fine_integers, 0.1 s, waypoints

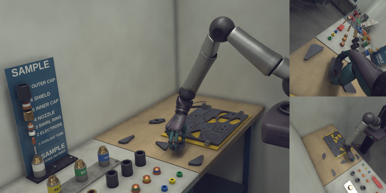R 507 132 46, 0 1 -100, -3 100 1, 66, tips 15 7 125, 24 88 125, 7 88 125, -10 40 59, -21 39 53. Base. Camera -159 1220 723, 58 -75 -33, -80 -59 -6
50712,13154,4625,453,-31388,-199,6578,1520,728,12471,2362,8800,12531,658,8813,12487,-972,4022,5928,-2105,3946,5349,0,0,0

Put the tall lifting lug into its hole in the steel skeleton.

50245,7271,6118,-6666,-30714,-181,5137,1725,4134,11868,2265,7113,12436,619,7116,12193,-969,4194,5606,-2105,4046,5149,-24,29,1
